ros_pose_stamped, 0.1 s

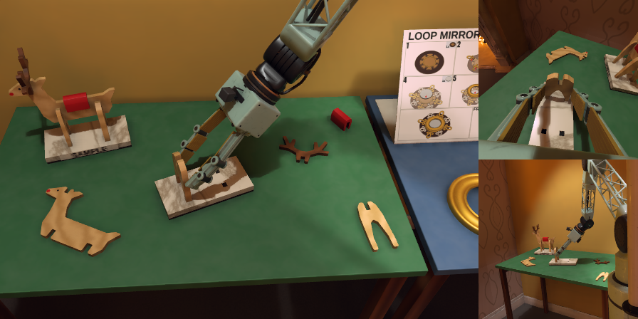R 774 -526 94, 66 25 -71, 35 -94 -1, 71. Camera 713 158 856, -5 -68 -73, -100 7 1
pose: {position: {x: 0.7740, y: -0.5257, z: 0.0943}, orientation: {x: -0.910, y: -0.162, z: -0.376, w: 0.070}}
gripper: {position: 0.0714}

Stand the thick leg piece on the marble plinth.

pose: {position: {x: 0.7732, y: -0.5255, z: 0.0921}, orientation: {x: -0.909, y: -0.163, z: -0.378, w: 0.069}}
gripper: {position: 0.0622}
